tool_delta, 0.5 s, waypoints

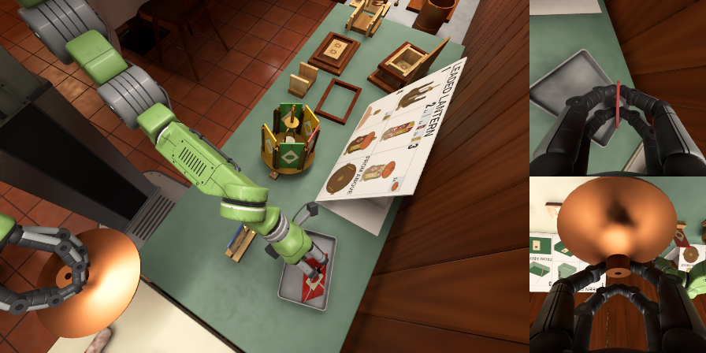R -276 386 20, 59 76 -26, 39 0 92, 25, tips 18 -20 146, 18 21 146, -18 5 145, -18 -5 145. L 113 605 68, 61 73 -32, 37 -62 -70, 0, tips 18 7 146, 18 -7 146, -18 -7 146, -18 6 146. Base. Camera 703, -1 91 42, 100 1 0

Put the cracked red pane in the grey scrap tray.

R500500499500500500485t500532483i500455473m500461469r500539469 L501479502500500500501t500493497i500512495m500512494r500489495 B500500500
